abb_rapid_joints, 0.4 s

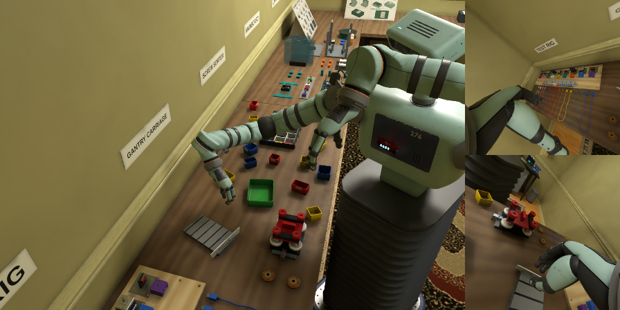R joints 31 52 -2 81 127 -117 -31, 473 -371 139, 0 0 -100, 15 99 0, 16, tips 13 25 105, 20 54 105, 5 53 106. L joints 140 43 -91 88 131 -98 103, 469 -10 514, 0 1 -100, -100 0 0, 81, tips 13 10 103, 18 -89 104, 3 -90 105. Torso joints 267. Base. Camera 1019 351 985, -51 -63 -59, -76 65 -4
T_ROB_R: MoveAbsJ [30.6,52.0,-2.4,81.2,127.3,-117.4,-31.2], vmax, fine, tool0;
T_ROB_R: g_MoveTo 16.2;
T_ROB_R: Set_thumb [12.8,24.6,104.6];
T_ROB_R: Set_index [19.9,53.6,105.0];
T_ROB_R: Set_middle [5.4,53.3,105.5];
T_ROB_L: MoveAbsJ [140.3,43.4,-90.8,88.5,131.1,-97.6,103.5], vmax, fine, tool0;
T_ROB_L: g_MoveTo 80.6;
T_ROB_L: Set_thumb [12.7,10.3,103.3];
T_ROB_L: Set_index [17.8,-89.0,104.3];
T_ROB_L: Set_middle [3.4,-89.5,105.2];
Set_torso [266.6];
Set_base [0.0,0.0,0.0];

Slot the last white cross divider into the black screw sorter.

T_ROB_R: MoveAbsJ [42.1,48.5,-11.6,71.9,134.9,-128.6,-38.1], vmax, fine, tool0;
T_ROB_R: g_MoveTo 16.1;
T_ROB_R: Set_thumb [12.9,24.0,104.3];
T_ROB_R: Set_index [19.9,53.9,104.9];
T_ROB_R: Set_middle [5.4,53.4,105.5];
T_ROB_L: MoveAbsJ [140.5,43.3,-90.8,88.5,131.2,-97.6,103.7], vmax, fine, tool0;
Set_base [0.1,0.1,0.0];
